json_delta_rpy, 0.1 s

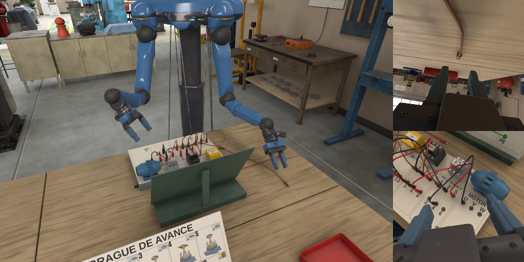R 577 -97 217, 12 61 -78, 98 -20 0, 94. L 528 571 64, 70 34 -62, -44 90 0, 36. Base. Camera 1542 363 846, -84 -17 -51, -19 98 -2

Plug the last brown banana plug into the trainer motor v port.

{"left": {"position": {"x": 4.1, "y": 2.5, "z": -4.0}, "rotation": {"roll": 0.4, "pitch": -0.6, "yaw": 0.0}}}
